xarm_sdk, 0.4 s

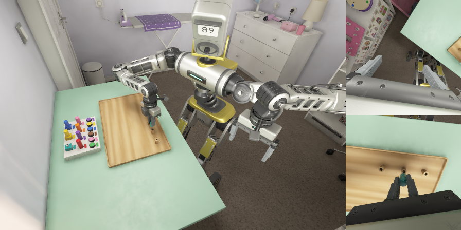R 311 -106 88, 0 1 -100, 6 100 1, 18. L 282 372 297, 0 0 -100, 0 -100 0, 110. Base. Camera 742 462 781, -54 -51 -67, -71 70 3
right.set_servo_cartesian([311.4, -105.9, 87.9, 179.7, 0.1, 176.3])
right.set_gripper_position(143)
left.set_servo_cartesian([281.8, 372.2, 296.8, -180.0, 0.0, 0.0])
left.set_gripper_position(850)
base.move(0.0, 0.0, 0.0)

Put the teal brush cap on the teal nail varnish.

right.set_servo_cartesian([318.5, -161.0, 144.1, 180.0, -0.1, 191.0])
right.set_gripper_position(3)
left.set_servo_cartesian([281.7, 372.2, 296.9, -180.0, 0.0, 0.0])
